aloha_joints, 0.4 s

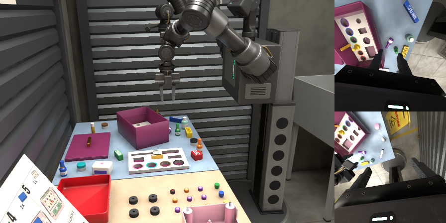R joints 158 -4 -138 97 -25 61 -161, 456 -35 329, 0 0 -100, 0 -100 0, 110. L joints 133 21 -125 119 -56 27 -84, 456 173 167, 0 0 -100, -100 -5 0, 40. Torso joints 625. Base. Camera 500 1444 553, -3 -94 -33, -100 4 -2
[2.329, 0.364, -2.184, 2.074, -0.978, 0.475, -1.461, 0.36, 2.756, -0.073, -2.413, 1.695, -0.428, 1.069, -2.815, 1.00, 0.625, 0.000, 0.000, 0.000]

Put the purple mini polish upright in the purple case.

[2.227, 0.358, -2.213, 2.110, -0.945, 0.345, -1.742, 0.36, 2.755, -0.074, -2.414, 1.694, -0.428, 1.069, -2.815, 1.00, 0.625, 0.000, 0.000, 0.000]
